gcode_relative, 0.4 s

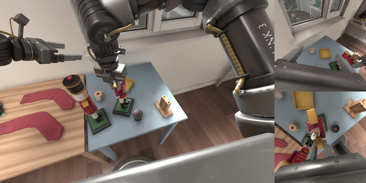R 452 17 249, 4 -2 -100, -43 -90 0, 21. L 592 184 363, 62 -63 -48, -74 -67 -8, 110. Base. Camera 124 -15 609, 61 -13 -78, -20 -98 0

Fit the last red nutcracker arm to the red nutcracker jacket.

T1 G91 G1 X0.2 Y-0.3 Z-15.7 A0.0 B0.0 C0.0 S0.0
